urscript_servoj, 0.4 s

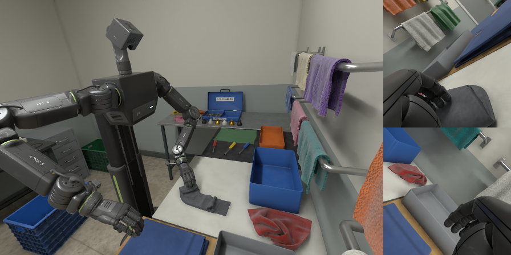R joints 73 109 -112 113 -25 6 98, 357 -463 1002, 25 7 -97, 93 25 26, 60, tips 12 3 104, 17 76 105, 3 76 105, -11 77 102, -24 77 91. L joints 37 26 -106 96 -47 -40 99, 349 -71 827, 31 -35 -89, -60 66 -47, 51, tips 13 -8 105, 17 -71 105, 4 -72 105, -11 -72 102, -23 -74 92. Torso joints 858. Base. Camera 701 -718 1447, -38 84 -38, 92 38 -9
servoj([1.2824, 1.9042, -1.9623, 1.9778, -0.4308, 0.1118, 1.7181]) # right
rq_move(65) # right
set_thumb([0.012, 0.003, 0.104]) # right
set_index([0.017, 0.076, 0.105]) # right
set_middle([0.003, 0.076, 0.105]) # right
set_ring([-0.011, 0.077, 0.102]) # right
set_little([-0.024, 0.077, 0.091]) # right
servoj([0.6509, 0.4472, -1.8539, 1.6780, -0.8289, -0.6902, 1.7359]) # left
rq_move(93) # left
set_thumb([0.013, -0.008, 0.105]) # left
set_index([0.017, -0.071, 0.105]) # left
set_middle([0.004, -0.072, 0.105]) # left
set_ring([-0.011, -0.072, 0.102]) # left
set_little([-0.023, -0.074, 0.092]) # left
set_torso([0.858])
set_base([0.000, 0.000, 0.0000])

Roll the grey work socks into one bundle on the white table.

servoj([1.2812, 1.9049, -1.9610, 1.9785, -0.4310, 0.1119, 1.7185]) # right
set_index([0.017, 0.075, 0.105]) # right
set_ring([-0.011, 0.076, 0.102]) # right
set_little([-0.023, 0.077, 0.091]) # right
servoj([0.6488, 0.4422, -1.8504, 1.6695, -0.8356, -0.6871, 1.7398]) # left
rq_move(89) # left
set_thumb([0.013, -0.007, 0.104]) # left
set_little([-0.023, -0.073, 0.092]) # left
set_base([0.000, 0.000, -0.0001])
